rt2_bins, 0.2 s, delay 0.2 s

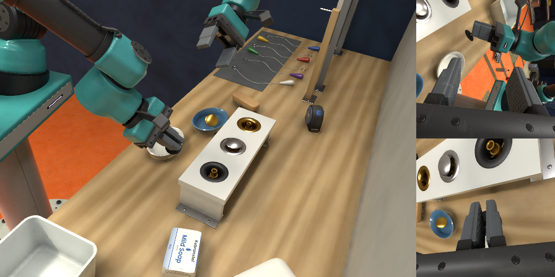R 653 -139 118, 69 22 -68, -16 -88 -45, 7. L 688 38 257, -15 -85 -50, -63 -31 71, 60. Camera 827 -682 612, -14 75 -64, 97 25 8

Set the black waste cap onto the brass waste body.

0 129 133 132 152 137 122 255 128 128 128 128 128 128 91
